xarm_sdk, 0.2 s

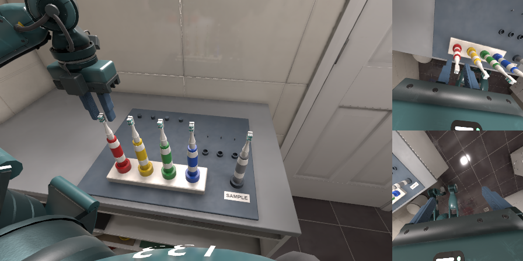R 395 -271 341, 0 0 -100, 0 -100 0, 110. L 292 390 231, 1 0 -100, 34 -94 0, 28. Base. Head 29 42. Camera 103 40 483, 65 36 -67, 48 -88 0
right.set_servo_cartesian([394.8, -271.4, 341.1, 180.0, 0.0, 0.0])
right.set_gripper_position(850)
left.set_servo_cartesian([292.3, 390.3, 231.1, 179.9, -0.5, 20.1])
left.set_gripper_position(219)
base.move(0.0, 0.0, 0.0)
head.move(28.7, 42.2)

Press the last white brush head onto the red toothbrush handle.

right.set_servo_cartesian([394.8, -271.3, 341.0, 180.0, 0.0, 0.0])
left.set_servo_cartesian([292.2, 390.5, 234.6, 180.0, -0.3, 20.1])
base.move(-0.2, 0.1, 0.0)
head.move(28.5, 42.1)
